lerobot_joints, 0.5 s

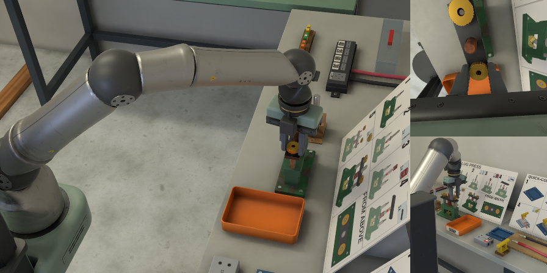R joints 89 43 37 77 -26 68 -40, 282 -554 135, 0 0 -100, -16 -99 0, 29. Torso joints 512. Base. Camera -672 -725 1132, 66 26 -70, 29 -95 -8
{"j1.pos": 88.7, "j2.pos": 42.9, "j3.pos": 37.1, "j4.pos": 77.4, "j5.pos": -26.2, "j6.pos": 68.3, "j7.pos": -40.0, "grip.pos": 26, "t1.pos": 512.3, "forward.pos": 0.0, "left.pos": 0.0, "turn_left.pos": 0.0}

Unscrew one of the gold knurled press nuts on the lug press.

{"j1.pos": 95.1, "j2.pos": 47.2, "j3.pos": 49.9, "j4.pos": 77.5, "j5.pos": -36.4, "j6.pos": 71.7, "j7.pos": -96.7, "grip.pos": 0, "t1.pos": 512.1, "forward.pos": 0.0, "left.pos": 0.0, "turn_left.pos": 0.0}
